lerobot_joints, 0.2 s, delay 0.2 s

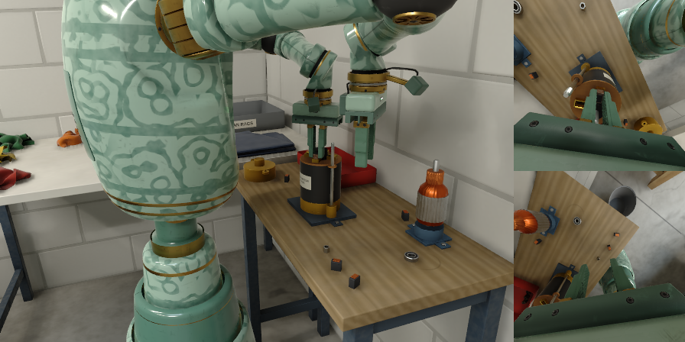R joints 110 65 -116 136 -122 93 -91, 327 -264 1010, 0 -1 -100, -73 -69 1, 39. L joints 88 8 -101 104 109 -96 -11, 354 -24 948, -1 0 -100, -69 73 1, 12. Torso joints 378. Base. Camera -77 -857 1243, 29 89 -34, 94 -33 -4
{"right_j1.pos": 110.0, "right_j2.pos": 65.5, "right_j3.pos": -115.8, "right_j4.pos": 136.3, "right_j5.pos": -122.4, "right_j6.pos": 92.8, "right_j7.pos": -91.2, "right_grip.pos": 36, "left_j1.pos": 87.6, "left_j2.pos": 8.5, "left_j3.pos": -101.2, "left_j4.pos": 103.9, "left_j5.pos": 109.4, "left_j6.pos": -96.0, "left_j7.pos": -10.6, "left_grip.pos": 11, "t1.pos": 378.2, "forward.pos": 0.0, "left.pos": 0.0, "turn_left.pos": 0.0}

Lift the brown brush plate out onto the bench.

{"right_j1.pos": 110.0, "right_j2.pos": 65.5, "right_j3.pos": -115.8, "right_j4.pos": 136.3, "right_j5.pos": -122.4, "right_j6.pos": 92.9, "right_j7.pos": -91.2, "right_grip.pos": 36, "left_j1.pos": 89.5, "left_j2.pos": 8.6, "left_j3.pos": -100.6, "left_j4.pos": 104.7, "left_j5.pos": 111.6, "left_j6.pos": -96.6, "left_j7.pos": -10.0, "left_grip.pos": 0, "t1.pos": 378.2, "forward.pos": 0.1, "left.pos": 0.1, "turn_left.pos": 0.0}
